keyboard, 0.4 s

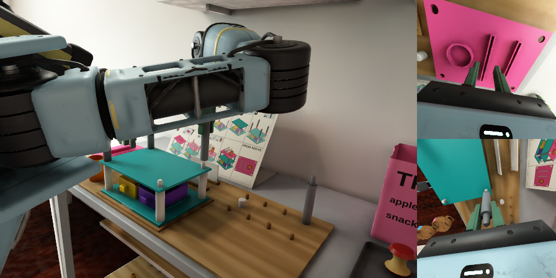R 2 192 719, 0 100 -1, 64 1 77, 21. L -287 343 1020, 0 100 0, -77 0 64, 32. Base. Camera 417, 1 29 96, 100 -5 0

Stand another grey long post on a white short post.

R> a1 f25 w1 x9
